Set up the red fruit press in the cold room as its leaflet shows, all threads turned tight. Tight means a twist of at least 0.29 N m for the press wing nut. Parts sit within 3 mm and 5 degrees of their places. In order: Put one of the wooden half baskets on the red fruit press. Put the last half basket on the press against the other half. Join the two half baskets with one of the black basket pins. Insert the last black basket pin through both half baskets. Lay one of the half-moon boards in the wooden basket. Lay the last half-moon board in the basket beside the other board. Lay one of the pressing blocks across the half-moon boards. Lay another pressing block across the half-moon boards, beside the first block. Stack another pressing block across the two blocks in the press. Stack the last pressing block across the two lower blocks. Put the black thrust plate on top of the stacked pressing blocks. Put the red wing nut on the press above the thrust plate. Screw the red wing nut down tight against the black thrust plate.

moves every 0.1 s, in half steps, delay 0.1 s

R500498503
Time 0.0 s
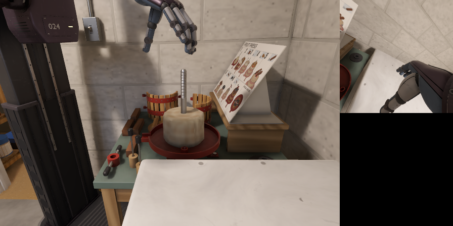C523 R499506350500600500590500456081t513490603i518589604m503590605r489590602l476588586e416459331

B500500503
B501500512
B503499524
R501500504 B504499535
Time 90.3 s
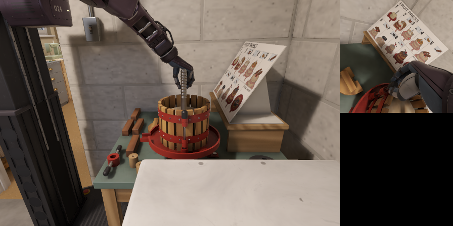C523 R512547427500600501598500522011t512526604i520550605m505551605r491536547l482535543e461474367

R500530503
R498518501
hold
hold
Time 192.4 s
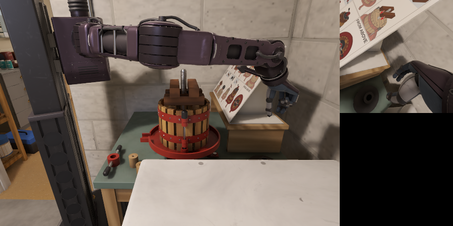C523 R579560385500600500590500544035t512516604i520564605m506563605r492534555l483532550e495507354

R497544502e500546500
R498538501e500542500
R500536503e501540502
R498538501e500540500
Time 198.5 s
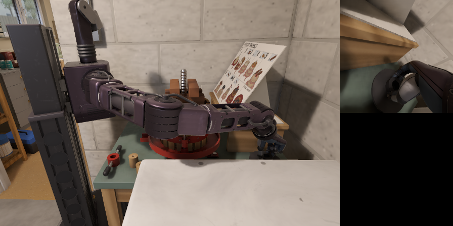C523 R578596384499600500587501550030t512518604i520560605m505561605r492534549l482533544e495544354

R498470501e501474502
R497462502t503529490r500501499l500501499e500466500
R497456502e500462500
R497450502e497460500
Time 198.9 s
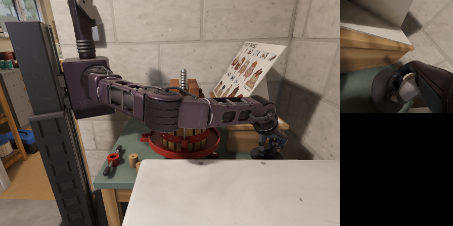C523 R578590385499600500587500550030t512518604i520560605m505561605r491535548l482534543e495537354

R498444501e500456500
R498448501e500456500
R497458502e497462500
R497460502e500464500
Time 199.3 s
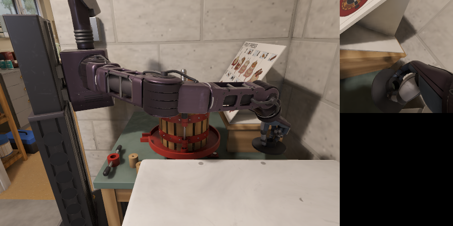C523 R578580385499600500587500550030t512518604i520560605m505561605r492535548l482535543e495528354

R497458500e497464500
R497452500e500460500
R496454501e500456500
R497450502e500454500
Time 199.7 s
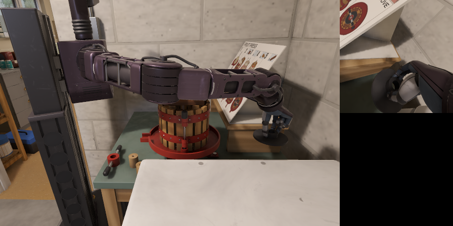C523 R578571384499600500587501550030t512518604i520560605m505561605r492535548l482535543e495519354

R497450502e500456500
R497452502e500458500
R497450502e500456500
R497454502e500456500
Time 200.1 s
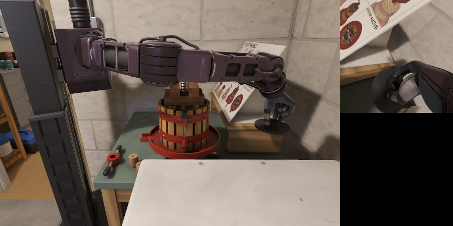C523 R578562385499600500587500550030t512518604i520560605m505561605r492535548l482535543e495510354

R498452501e500456500
R498456501e501462502
R497458502e500464500
R496458501e500464500
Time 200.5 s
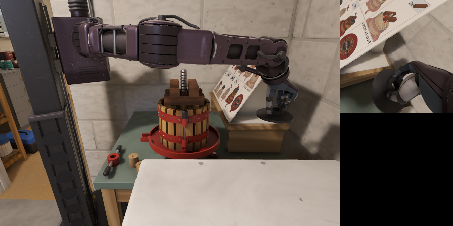C523 R578553385499600500587500550030t512518604i520560605m505561605r492535548l482535543e495501354

R496454501e499458498
R496456501e500460500
R497456502e500460500
R497454502e500458500
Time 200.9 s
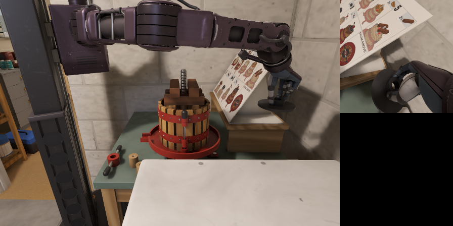C523 R578544384499600500587500550030t512518604i520560605m505561605r492535548l482535543e495493354

R497456502e500460500
R497460502e500464500
R497462502e498466501
R498456501e500462500
